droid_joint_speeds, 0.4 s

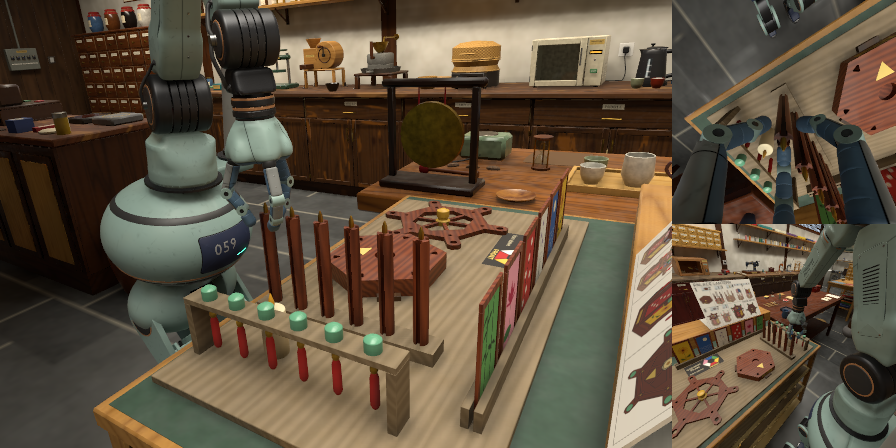R joints 25 10 122 6 41 -60, 337 -162 975, -1 1 -100, 86 51 0, 34, tips 0 -25 147, 21 12 146, -22 12 146. Torso joints 272. Base. Camera 802 -658 1212, -53 77 -36, 84 54 -6

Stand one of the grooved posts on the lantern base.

[0.00, 0.04, 0.01, 0.01, -0.05, -0.01, 0.76, 0.000, 0.000, 0.000, 0.000, 0.000, 0.000, 0.000, 0.000, 0.000, 0.000, 0.000, 0.000, 0.000]
